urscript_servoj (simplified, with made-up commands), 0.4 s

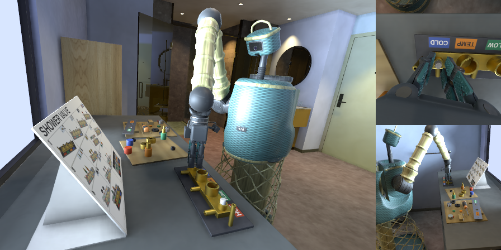R joints 145 -4 27 106 -17 -43 82, 673 37 61, -1 0 -100, 70 71 -1, 25. Torso joints 498. Base. Camera 1194 411 364, -75 -61 -25, -65 76 9
servoj([2.5378, -0.0763, 0.4656, 1.8468, -0.2964, -0.7479, 1.4297])
rq_move(198)
set_torso([0.498])
set_base([0.000, 0.000, 0.0000])

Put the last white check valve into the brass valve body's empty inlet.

servoj([2.5362, -0.0883, 0.5077, 1.7568, -0.2905, -0.8378, 1.4316])
